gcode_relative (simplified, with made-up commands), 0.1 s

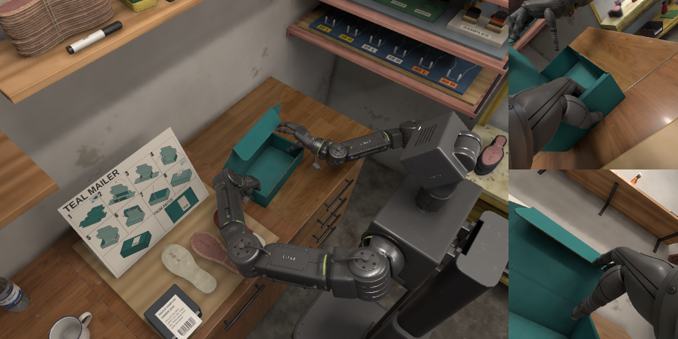R 577 -148 1058, 81 22 -54, 55 1 83, 81, tips 12 -10 103, 17 85 106, 3 89 105, -11 87 103, -23 88 86. L 547 59 939, -9 -2 -100, 3 100 -2, 4, tips 14 -32 104, 18 -49 105, 4 -48 104, -11 -46 102, -23 -44 91. Base. Camera 60 637 2082, 39 -47 -79, -76 -65 1

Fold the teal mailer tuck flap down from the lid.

T1 G91 G1 X-12.9 Y-2.3 Z17.1 A-0.1 B0.5 C0.0 S80.0
T1 M100 (index) 0.1 1.1 -0.5
T2 G91 G1 X0.0 Y0.0 Z0.0 A0.0 B0.0 C0.0 S0.0
